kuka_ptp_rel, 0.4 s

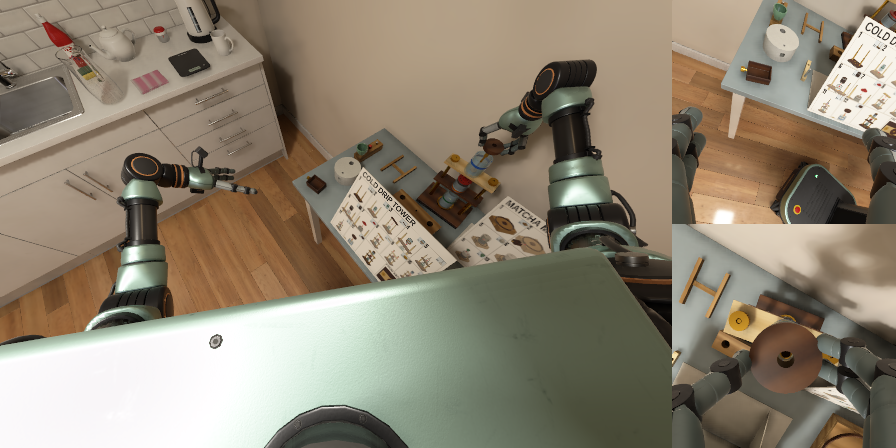R joints 27 48 78 39 -96 110, 542 -574 371, 19 -12 -97, -51 -86 0, 49, tips 0 -33 145, 12 34 147, -12 33 146. L joints 19 22 83 66 -86 46, 574 216 314, 26 -70 -67, -75 -58 31, 126, tips 0 75 145, 12 -74 147, -12 -74 147. Torso joints 931. Base. Camera 115 -11 890, 42 -7 -90, -16 -99 0

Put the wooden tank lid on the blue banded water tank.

R: PTP_REL {A1 -0.85, A2 -0.25, A3 -0.08, A4 -0.10, A5 0.92, A6 0.10}
R: GRIP(34.5)
